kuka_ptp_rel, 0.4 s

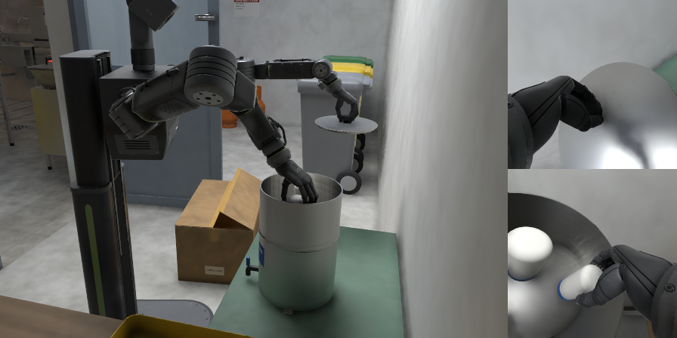R joints 127 43 -145 127 56 -64 115, 478 -226 295, -2 0 -100, 91 -42 -2, 56, tips 12 5 105, 18 73 105, 3 74 106, -10 73 102, -23 73 92. L joints 95 40 -92 57 91 -56 2, 705 288 387, 0 -1 -100, -97 26 0, 18, tips 12 -23 104, 18 -55 105, 3 -53 105, -10 -48 102, -23 -50 92. Torso joints 662. Base. Camera 346 -1241 772, 2 94 -35, 100 -1 1

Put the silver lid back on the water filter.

R: PTP_REL {A1 -9.06, A2 18.74, A3 12.35, A4 -6.45, A5 19.17, A6 21.02, A7 -73.05}
R: GRIP(55.8)
L: PTP_REL {A1 -0.12, A2 -0.09, A3 0.05, A4 -0.29, A5 0.11, A6 0.05, A7 -0.23}
L: GRIP(2.9)
L: SET_thumb({thumb_x -1.0, thumb_y 1.1, thumb_z 0.9})
